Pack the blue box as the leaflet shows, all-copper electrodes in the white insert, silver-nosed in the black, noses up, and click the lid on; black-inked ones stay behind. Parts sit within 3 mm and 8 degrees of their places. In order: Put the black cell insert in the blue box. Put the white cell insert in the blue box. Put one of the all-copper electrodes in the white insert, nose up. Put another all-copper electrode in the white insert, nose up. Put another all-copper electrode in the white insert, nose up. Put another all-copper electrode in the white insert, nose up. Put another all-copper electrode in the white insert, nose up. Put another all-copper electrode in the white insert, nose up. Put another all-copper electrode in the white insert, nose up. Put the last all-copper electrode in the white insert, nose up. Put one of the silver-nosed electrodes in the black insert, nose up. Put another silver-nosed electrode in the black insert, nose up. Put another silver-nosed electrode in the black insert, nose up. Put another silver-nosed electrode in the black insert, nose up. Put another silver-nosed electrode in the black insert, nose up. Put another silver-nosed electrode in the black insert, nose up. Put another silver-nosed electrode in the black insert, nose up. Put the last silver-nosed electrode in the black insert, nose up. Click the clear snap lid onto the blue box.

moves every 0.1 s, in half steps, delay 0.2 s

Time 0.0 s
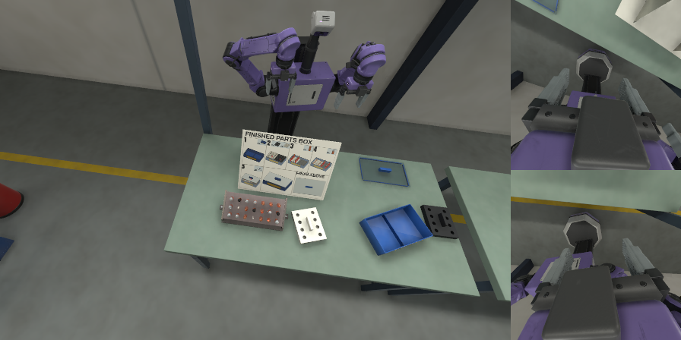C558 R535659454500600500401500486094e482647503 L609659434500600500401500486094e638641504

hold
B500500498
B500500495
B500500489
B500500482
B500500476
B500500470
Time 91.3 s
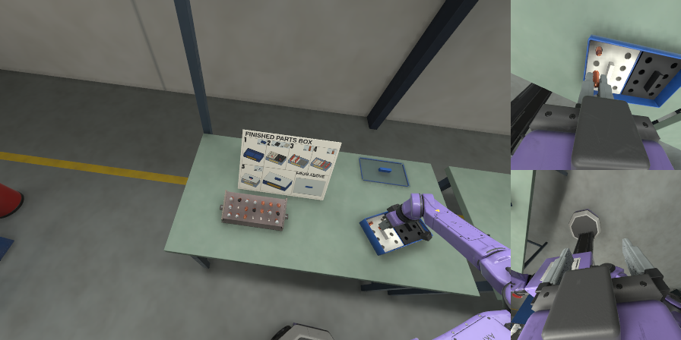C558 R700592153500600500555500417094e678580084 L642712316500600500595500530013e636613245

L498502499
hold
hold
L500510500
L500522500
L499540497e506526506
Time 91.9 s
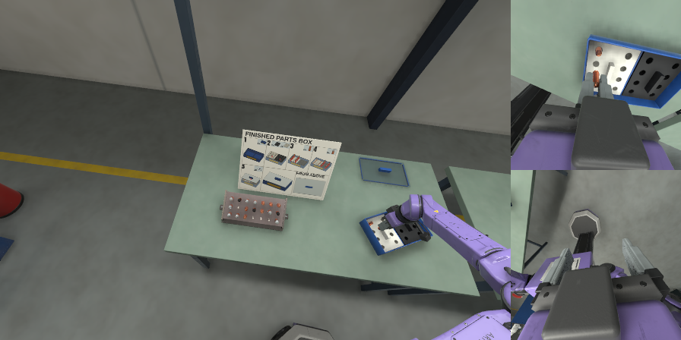C558 R700592153500600500555500417094e678580084 L642712316500600500595500530013e636613245

L500550500e507534508
L500552500
L500548500
L500542500
L498536499
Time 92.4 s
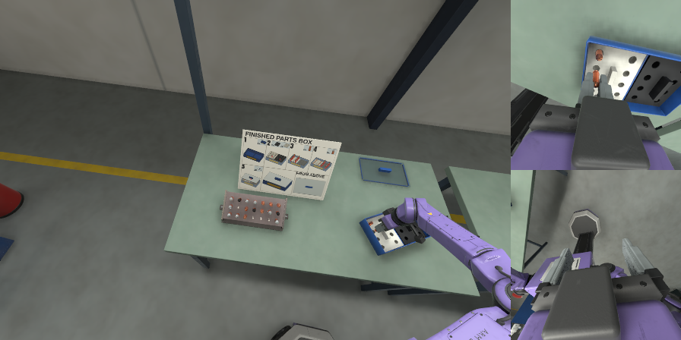C558 R700592153500600500555500417094e678580084 L642721316499600500595501530013e637619247

L500530500
L500524500
L500516500
hold
hold
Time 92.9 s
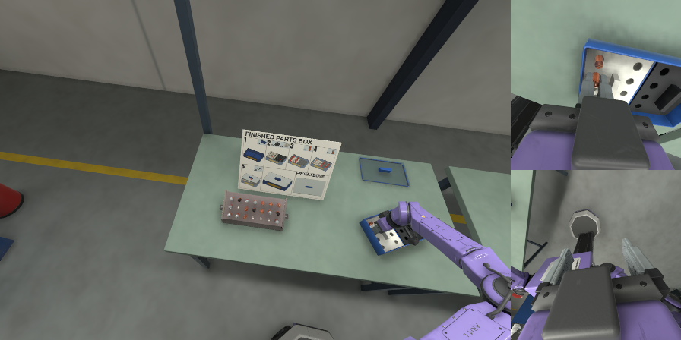C558 R700592153500600500555500417094e678580084 L642728316500600500595500530013e637623249

hold
L500500500500500500515
L500500500500500500505
hold
L498500499
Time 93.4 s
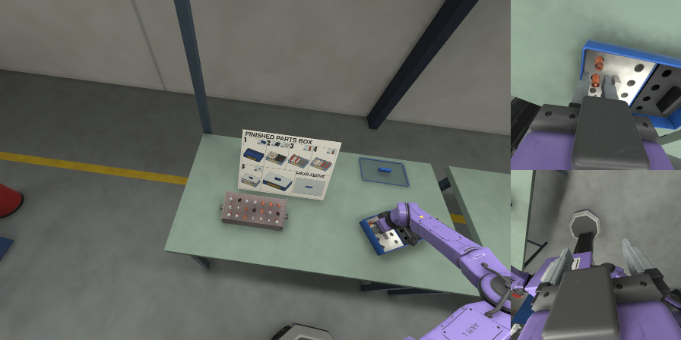C558 R700592153500600500555500417094e678580084 L642728316500600500595500530018e637623249

L498492499
L500478500
L496454500
L487426499503500499500e499454478
L461414500504502500500e496440472
L426416501507506500500e490436473
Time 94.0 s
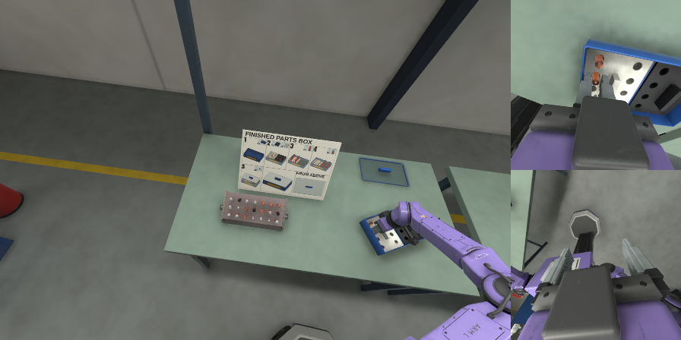C558 R700592153500600500555500417094e678580084 L642724316500600500595500530018e637619247

L392434502511510502500e485440482
L372450502513510501500e479446492
L362464503513512501500e476452502
L357472503513512501500
L357476503514512504500
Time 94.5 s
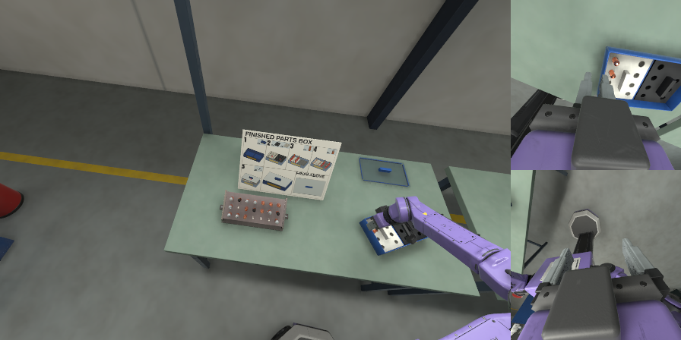C558 R700592153500600500555500417094e678580084 L624709316500600507597498526018e634606244

L357478503514512504500
L357478503514512504500e456466532
L356482502515512502500e450468538
L356484502515512502500
L356486502517510503500
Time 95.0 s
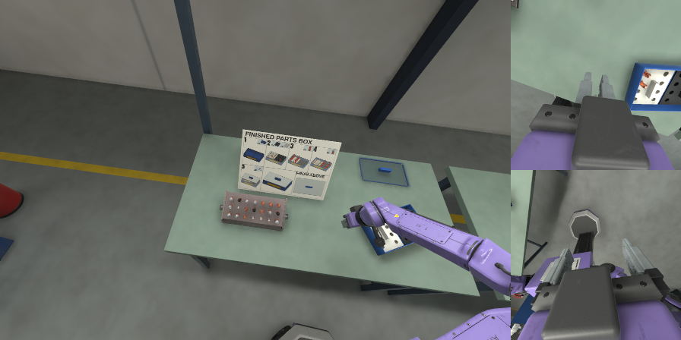C558 R700592153500600500555500417094e678580084 L595704316500599517599497517018e625598250

L357490503515512502500e428476553
L356492502515512502500e421482556
L356494502515512502500e416490557
L356496502517512503500e410494556
L356498502517512503505
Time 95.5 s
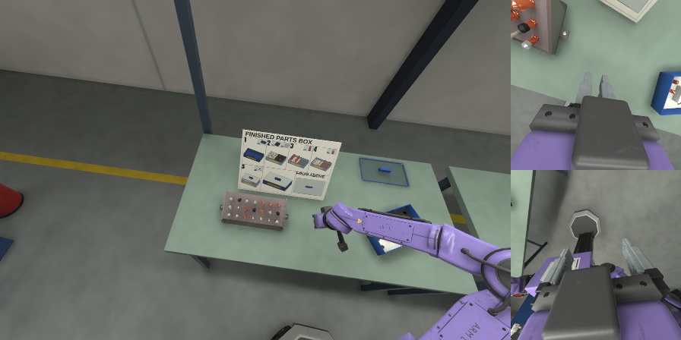C558 R700592153500600500555500417094e678580084 L565702317501596528600496508018e609593261

L357502503517512503500
L355504503516512505497
L356506502514512504500e393524549
L356508502515512502500e391530543
L357510503515512502500
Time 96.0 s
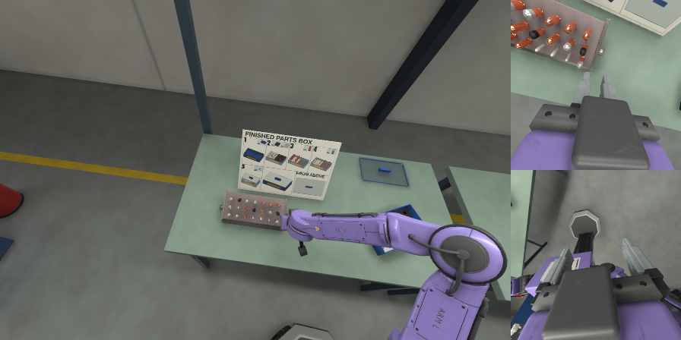C558 R700592153500600500555500417094e678580084 L536702317503592538600497499019e587594272

L362516503515510502500
L371522506515510502500
L393528509512508503504
L419534515511506502500
L448534518508504502497
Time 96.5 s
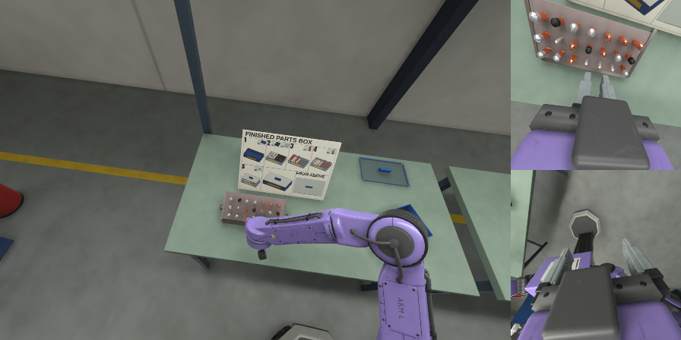C558 R700592153500600500555500417094e678580084 L507705318506588547600498491020e564603278

L472530516
L489520515
L498512511
L500506504
hold
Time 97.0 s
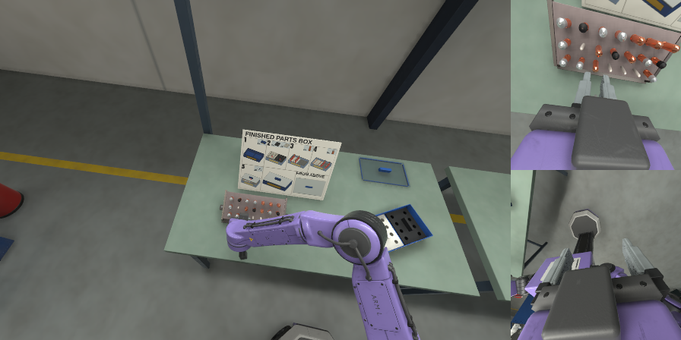C558 R700592153500600500555500417094e678580084 L498711321506586550599500488021e557609279

hold
hold
L501504505
L503508511
L502516517
L502526520
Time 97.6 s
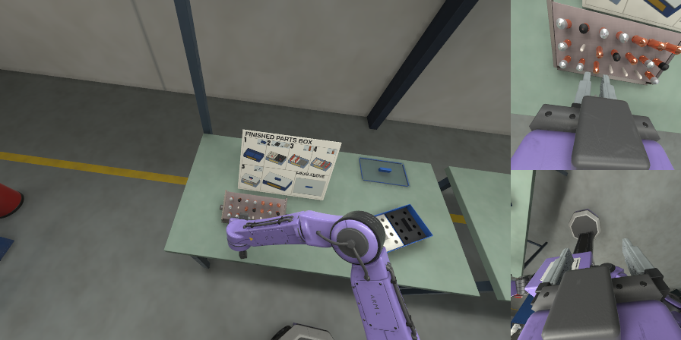C558 R700592153500600500555500417094e678580084 L498712322506586550599500488021e556610279

L501534522
L503540523
L502536520
L503528515
L501516510
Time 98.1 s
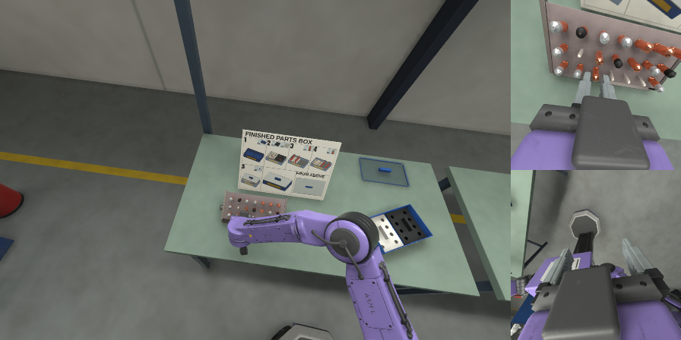C558 R700592153500600500555500417094e678580084 L499718326506586550599500488021e554614280

hold
hold
L500500500500500500479
hold
hold
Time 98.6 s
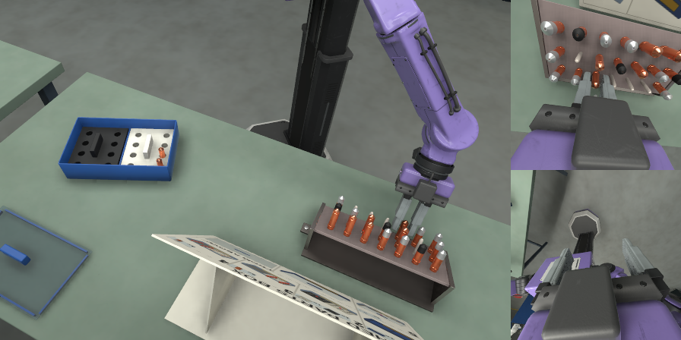C553 R440543566500600500472500596094e482531626 L580672340479586454409500541021e542566401

hold
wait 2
L505488507
L507472516
L512448527
L512432538502500498500
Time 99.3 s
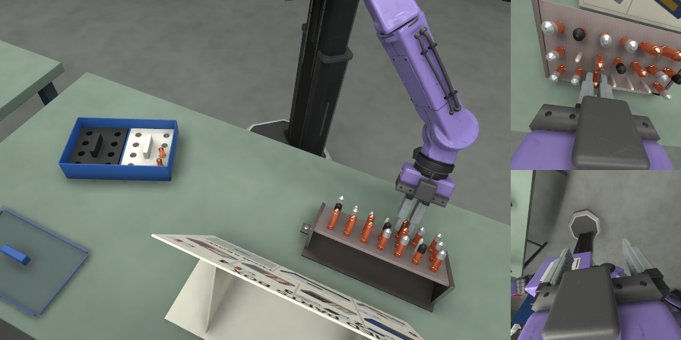C553 R440543566500600500472500596094e482531626 L580670340479586454409500541013e542565401

L497422549504498499500
L475422556506498499500e440440531
L438434558509494498500
L407450557511492498500
L381466555513490497500
